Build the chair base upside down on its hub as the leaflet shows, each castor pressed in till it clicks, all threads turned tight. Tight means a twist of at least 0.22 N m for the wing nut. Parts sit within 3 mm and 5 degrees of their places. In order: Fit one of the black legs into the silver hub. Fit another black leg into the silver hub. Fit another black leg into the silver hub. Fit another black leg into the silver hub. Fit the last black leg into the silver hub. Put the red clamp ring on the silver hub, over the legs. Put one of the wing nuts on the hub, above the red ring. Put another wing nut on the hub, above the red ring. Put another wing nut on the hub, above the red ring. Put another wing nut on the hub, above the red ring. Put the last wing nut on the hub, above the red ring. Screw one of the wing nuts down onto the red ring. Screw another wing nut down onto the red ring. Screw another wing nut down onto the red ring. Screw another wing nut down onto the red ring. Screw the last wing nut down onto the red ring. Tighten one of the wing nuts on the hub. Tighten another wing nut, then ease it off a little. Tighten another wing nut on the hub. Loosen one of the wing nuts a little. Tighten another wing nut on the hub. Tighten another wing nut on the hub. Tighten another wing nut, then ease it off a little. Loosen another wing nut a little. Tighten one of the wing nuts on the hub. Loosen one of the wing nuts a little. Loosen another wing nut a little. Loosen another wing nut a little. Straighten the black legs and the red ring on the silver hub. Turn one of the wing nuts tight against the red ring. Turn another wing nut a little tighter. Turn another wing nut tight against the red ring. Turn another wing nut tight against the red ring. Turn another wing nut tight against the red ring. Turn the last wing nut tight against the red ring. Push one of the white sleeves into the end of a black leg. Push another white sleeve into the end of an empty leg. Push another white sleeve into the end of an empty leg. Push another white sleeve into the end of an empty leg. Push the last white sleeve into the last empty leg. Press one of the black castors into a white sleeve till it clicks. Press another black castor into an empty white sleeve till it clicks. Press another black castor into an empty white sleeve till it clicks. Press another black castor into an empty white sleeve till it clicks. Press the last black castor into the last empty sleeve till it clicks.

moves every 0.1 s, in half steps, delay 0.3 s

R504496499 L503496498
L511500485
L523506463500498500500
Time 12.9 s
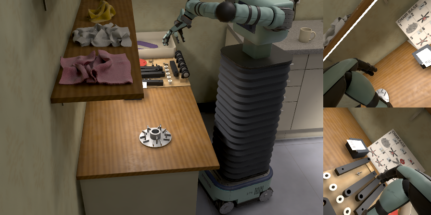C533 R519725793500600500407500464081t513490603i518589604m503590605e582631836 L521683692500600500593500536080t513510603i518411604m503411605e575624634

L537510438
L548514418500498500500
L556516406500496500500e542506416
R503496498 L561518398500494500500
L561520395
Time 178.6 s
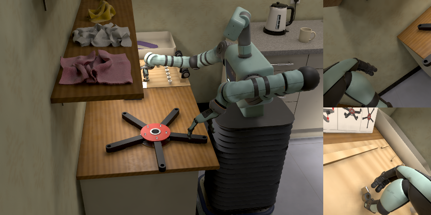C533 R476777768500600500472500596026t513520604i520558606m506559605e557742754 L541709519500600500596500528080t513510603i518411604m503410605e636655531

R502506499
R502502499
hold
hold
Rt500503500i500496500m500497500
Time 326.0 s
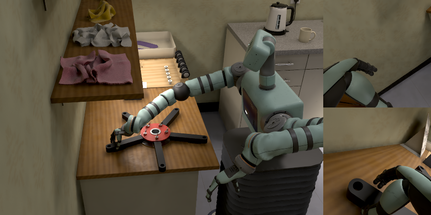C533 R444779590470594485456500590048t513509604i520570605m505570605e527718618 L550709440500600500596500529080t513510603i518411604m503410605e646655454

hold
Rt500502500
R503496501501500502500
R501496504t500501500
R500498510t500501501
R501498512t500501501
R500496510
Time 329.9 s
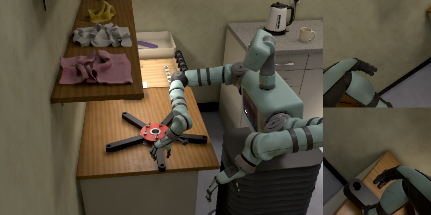C533 R502771557500600500401500486048t512509604i520570605m505570605e525710634 L550709440500600500596500529080t513510603i518411604m503410605e646655454

R501522502
R501524502
R502520503
R502514503
R501508502
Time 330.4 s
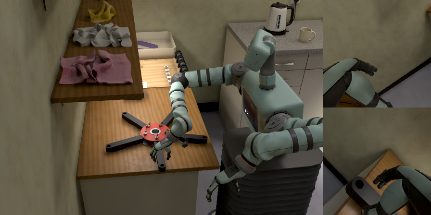C533 R502775557500600500401500487048t512509604i520570605m505570605e526712634 L550709440500600500596500529080t513510603i518411604m503410605e646655454

R496504501
R493502500
R491498501
R491496501
R494496499
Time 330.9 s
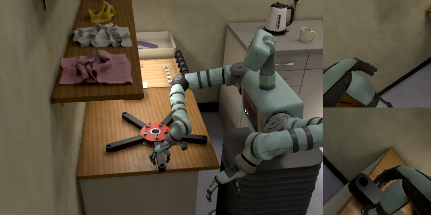C533 R501779557500600500401500487048t512509604i520570605m505570605e526715633 L550709440500600500596500529080t513510603i518411604m503410605e646655454

R497498499
R498498501t501501500
hold
hold
Rt501503500
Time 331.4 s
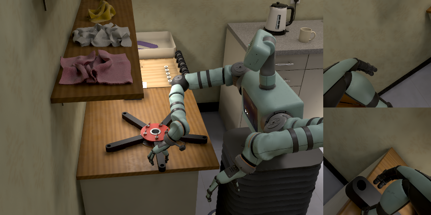C533 R499779557500600500401500487050t512507604i520570605m505570605e526715633 L550709440500600500596500529080t513510603i518411604m503410605e646655454

R505496504
R509496503t502504500
hold
R504498502t500501500
hold
Rt499499500
hold
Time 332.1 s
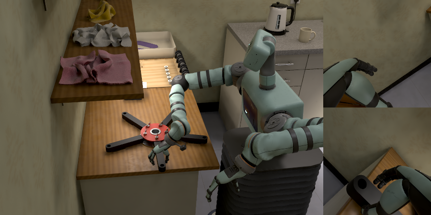C533 R500779557500600500401500487048t513510604i520570605m505570605e526715633 L550709440500600500596500529080t513510603i518411604m503410605e646655454

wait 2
R499496503
R496496501
R494498502
R496498501
hold
R498496501t500503500
hold
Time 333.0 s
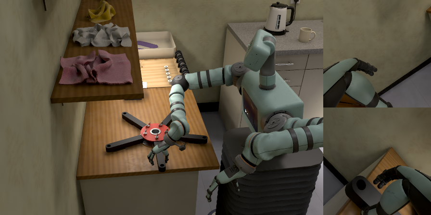C533 R499779557500600500401500487050t512507604i520570605m505570605e526715633 L550709440500600500596500529080t513510603i518411604m503410605e646655454

R501498502t501504500
R505498504t501505500
R509498503
Rt501505500
R504496502
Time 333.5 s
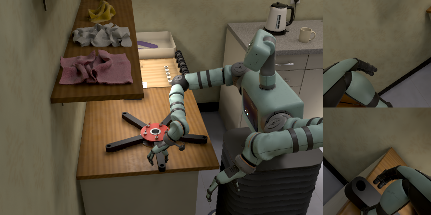C533 R499779557500600500401500487051t512506604i520570605m505570605e526715633 L550709440500600500596500529080t513510603i518411604m503410605e646655454

hold
hold
R501484502
R501466502
R502452503t500501500
R506444505500498500500
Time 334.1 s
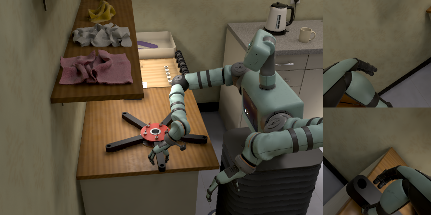C533 R500779557500600500401500487047t513510604i520570605m505570605e526715633 L550709440500600500596500529080t513510603i518411604m503410605e646655454

R520444518497488499500t499498500
R535450534493474497500e508466565
R555468555489460495500e523478598
R571486572487448495500t500499500e543490623
R583494582484440491500
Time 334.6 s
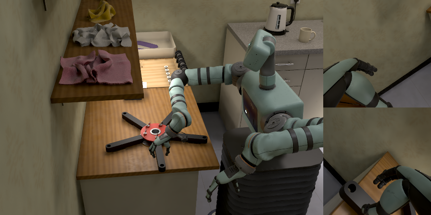C533 R502767559500600499402500483046t513511604i520570605m505570605e526708637 L550709440500600500596500529080t513510603i518411604m503410605e646655454

R587498584485434489500
R589500584488432486500
R589500584489432484500
R584500580490436482500
R576500576490440482500
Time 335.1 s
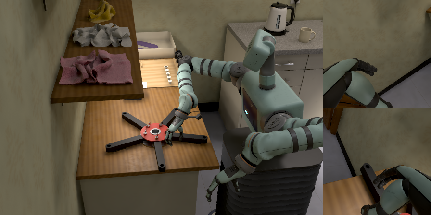C533 R521762577509599489422500437048t513509604i520570605m505570605e539703670 L550709441500600500596500529080t513510603i518411604m503410605e646655454

R566512564491448484500
R554526550494458487500
R537538533498470489500
R520540518500484493500
R510526508
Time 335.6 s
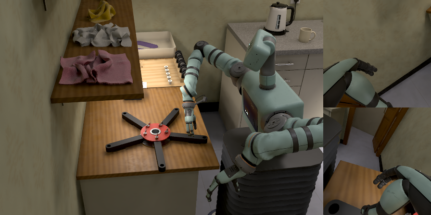C533 R544764598528596491470500405048t513509604i520570605m505570605e558691687 L550709440500600500596500529080t513510603i518411604m503410605e646655454

hold
hold
hold
hold
hold
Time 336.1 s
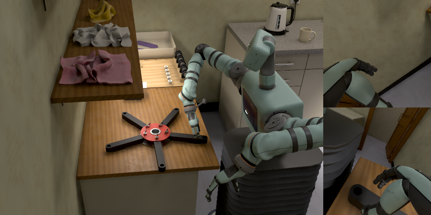C533 R549772603534594495484500401048t513509604i520570605m505570605e559695688 L550709441500600500596500529080t513510603i518411604m503410605e646655454

R500498500
R499500498
hold
hold
hold
R501508502
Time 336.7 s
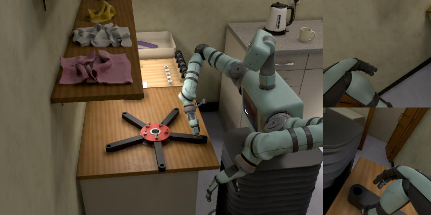C533 R549772603534594495484500401048t513509604i520570605m505570605e559696688 L550709441500600500596500529080t513510603i518411604m503410605e646655454

R501518504
R501522504499500503500
R501520502
R501514502
R501508502500500500500
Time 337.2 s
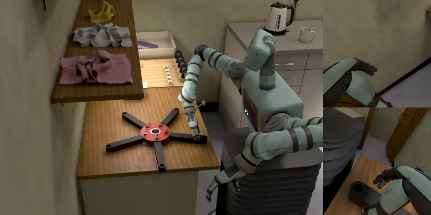C533 R549775603534594495484500401048t513509604i520570605m505570605e558697688 L550709441500600500596500529080t513510603i518411604m503410605e646655454

R500504493
R500502486
R500498486
R499498488
R500498490e488500489
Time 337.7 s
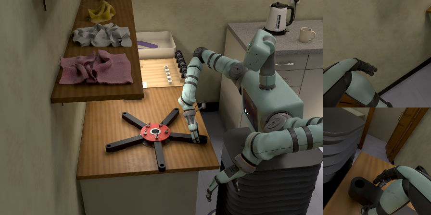C533 R548778603533594495484500401048t513509604i520570605m505570605e557700687 L550709441500600500596500529080t513510603i518411604m503410605e646655454

R502496492
R501496494t500504500
R501498497t500506500
R501498497
Rt500508500
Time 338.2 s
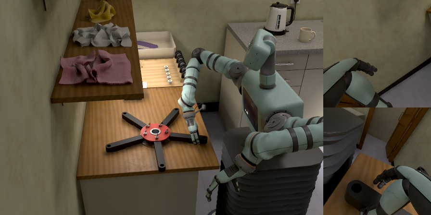C533 R548779600533594495484500401053t513504604i520570605m505570605e554700685 L550709441500600500596500529080t513510603i518411604m503410605e646655454

R502498503t500509500
R502496511t500510500
R503496508
Rt500507500
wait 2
R502498499t500505500
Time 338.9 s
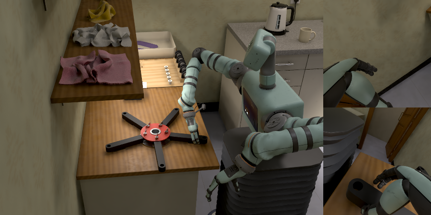C533 R548779601533594495484500401048t513509604i520570605m505570605e555700685 L550709441500600500596500529080t513510603i518411604m503410605e646655454

R502498499500502500500t500504500
R500498493
R499498488
R499498488
R500498490
R502498492
R500498493t500510500
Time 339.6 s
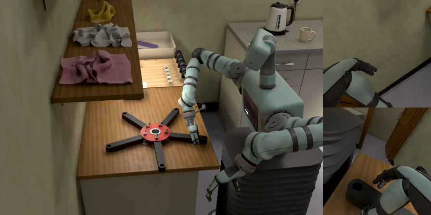C533 R548779600533594494483500401050t512507605i520570605m505570605e555700685 L550709441500600500596500529080t513510603i518411604m503410605e646655454

hold
R502498496t500512500
R502498503t500513499
R504498509t500514499
hold
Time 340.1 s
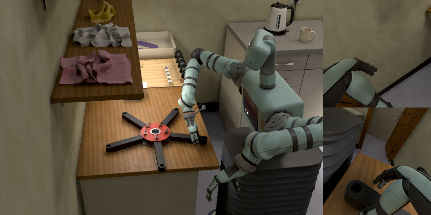C533 R548779599533594495483500401053t513504605i520570605m505570605e554701684 L550709441500600500596500529080t513510603i518411604m503410605e645655454

R501496502
hold
hold
R501484497t501506500
R501472497
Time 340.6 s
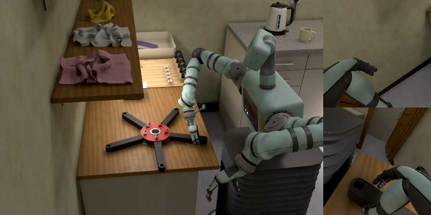C533 R548779601533594494483500401046t513511604i520570605m505570605e555700685 L550709441500600500596500529080t513510603i518411604m503410605e646655454

R502464499t501505500
R502462499
R503474498t500501500
Rt499495500
Rt499494500
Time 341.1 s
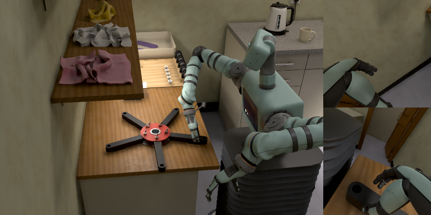C533 R548775601533594494483500401046t513511605i520570605m505570605e556697686 L550709441500600500596500529080t513510603i518411604m503410605e646655454

Rt500495500
R501498502t500497500
Re506514505
Re517538510
Re522550511
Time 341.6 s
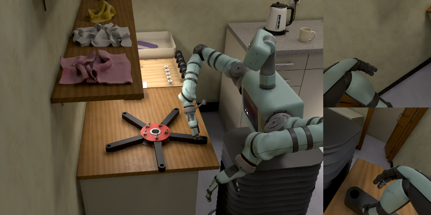C533 R548771600533594494483500401047t513510604i520570605m505570605e557696686 L550709441500600500596500529080t513510603i518411604m503410605e646655454

Re524552510
R503498501500500500500e523552509
Re523554506
Re527560504
Re529566500
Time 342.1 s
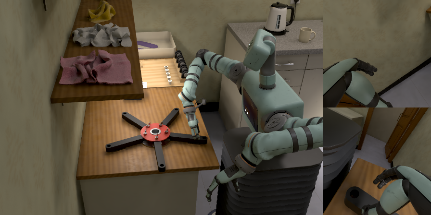C533 R548771600533594494483500401048t513509604i520570605m505570605e561705689 L550709441500600500596500529080t513510603i518411604m503410605e646655454

Re531570496
Re526562492
hold
hold
R500498500
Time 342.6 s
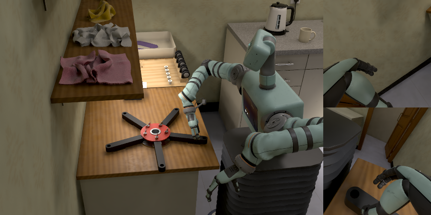C533 R548771600534594494483500401048t513509604i520570605m505570605e569722690 L550709441500600500596500529080t513510603i518411604m503410605e646655454

hold
Rt500501500i500499500m500499500
R498482501500498500500t500507500i500493500m500494500
R493462500501496502500t500512500i500488500m500488500
R477458499501488504500t500512500i500489500m500488500
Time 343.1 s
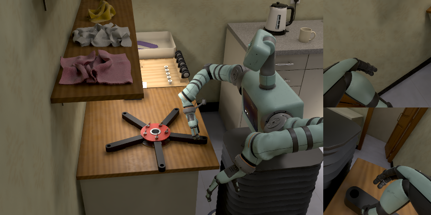C533 R548771600533594495483500401048t513509604i520570605m505570605e571726689 L550709441500600500596500529080t513510603i518411604m503410605e645655454

R460464498500478507500t500503500i500499500m500499500
R440476497499468513500i500499500m501500500
R423488497500462517500t500502500i500497500m500498500
R410494496498456518500t500504499i500497499
R403496496496450519500t500501500i500499500m500499500
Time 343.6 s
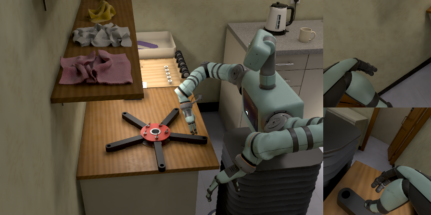C533 R542764600531595498493500400026t513520605i520559605m505559605e565722687 L550709441500600500596500529080t513510603i518411604m503410605e645655454

R398498497495448521500t500501500i500499500m500499500
R400498499493448522500t500505499i500497500m500498499
R411500498492454520500t500499500i500501500m500499500
R427504499493462515500t500504500i500499500m500498500
R450512501495474511500t500499500i500501500m500500501
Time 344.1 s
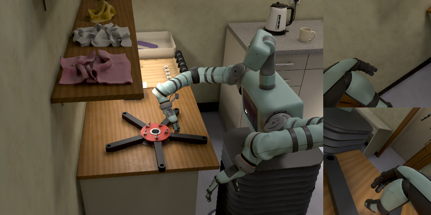C533 R516763599514599504536499407024t513521604i520557605m505558605e547724672 L550709441500600500596500529080t513510603i518411604m503410605e646655454

R470518502497484509500
R487514502499492506500t500498500
R498506501
R501500502
hold
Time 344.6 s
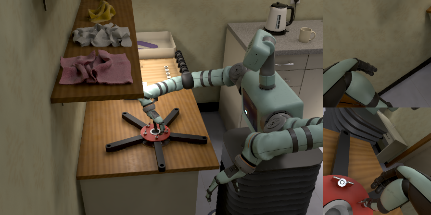C533 R498765599502600500563499422020t513524604i520556605m505556605e538725658 L550709440500600500596500529080t513510603i518411604m503410605e646655454

hold
R501502502
R499510503
R499514503501500502500
R501516502
R501512502
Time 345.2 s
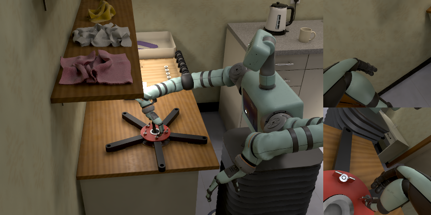C533 R497767599500600500565500424021t513522604i520556605m505556606e537725657 L550709440500600500596500529080t513510603i518411604m503410605e646655454

R501508502
R503502501500516500500e511516505
R503498501500540500500
R503498501499558503500
R503498501498568501500
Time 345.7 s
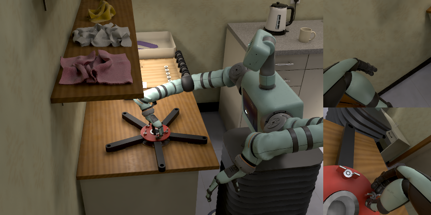C533 R496771599500600500565500424021t513522604i520556605m505556606e538728657 L550709440500600500596500529080t513510603i518411604m503410605e646655454

R503498501498574501500
R502498499498574501500m500499499
R499498498498574501500
R499498498498576501500t503502501m499497499
R500498500498576501500t503503500e527506522
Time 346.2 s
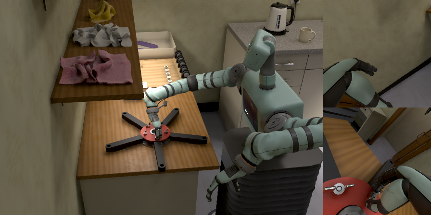C533 R497771599499600501515501401023t511522604i520556605m506558606e547732667 L551709441500600500596500529080t513510603i518411604m503410605e646655454

R498498501498576501500t504508499i500498500m498495499
R497498499498576501500t505512497i499495499m498493497
R496498501500576500500t505510498i500497499m498493498e507522493
R497498502500572500500t506507499i500499500m498494498
R495498503501566502500t508505500i500501501m497495499
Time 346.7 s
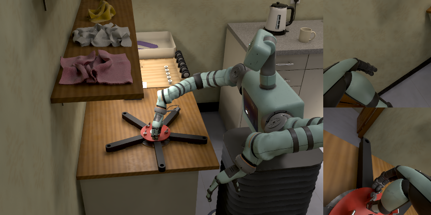C533 R497771598500600501446500416024t508521604i520556605m507559606e554733674 L551709440500600500596500529080t513510603i518411604m503410605e646655454

R495498503501556502500t509504500i500502501
R496498505501546502500
R496498508501532502500
Rt512504501m497497499
hold
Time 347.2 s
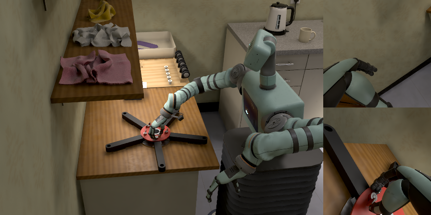C533 R497771597500600499407499463023t502521604i520554605m508559606e555739670 L551709440500600500596500529080t513510603i518411604m503410605e645655454

Ri500501500
Rt512504501
R498498508504480499500
R500498510504446499500
R500496510503438501500
R500492507502448499500t507503500
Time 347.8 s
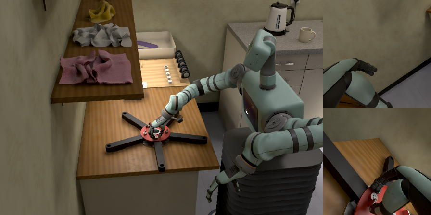C533 R496771596499600499403499474024t500520603i520555605m509559606e554740668 L550709440500600500596500529080t513510603i518411604m503410605e646655454

R499492506502468499500
R499494503500488500500
Rt502502500m499496499
hold
hold
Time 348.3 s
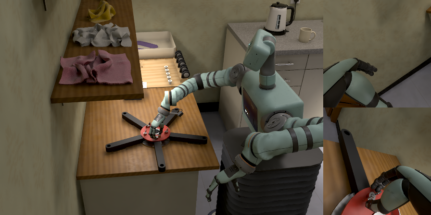C533 R496771598500600500424500435023t511522605i520556605m506558606e555734674 L550709441500600500596500529080t513510603i518411604m503410605e646655454

R502492503
R502484503t501502500m500497499
R501474502t500501500m500499500
R501462502t500499500m500500499
R500458500501498502500t500498500i500501500m500502500
R498458494498496501500t501494500i500506500m500506500
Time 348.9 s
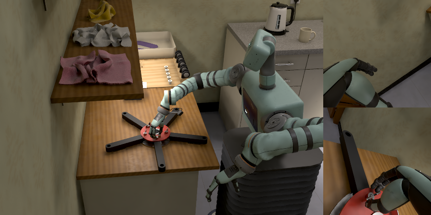C533 R496770598500600500425500434022t511522605i520556605m506558606e555733674 L550709440500600500596500529080t513510603i518411604m503410605e646655454

R495466489495496503500t501489500i500512500m499510500
R491480487495496506500t501485500i500516500m499514499
R488490482493492507500t501483500i500517500m500516499
R483496475491490508500t500482500i500517500m500517500
R481498472488488511500t500483498i500516499m500517500
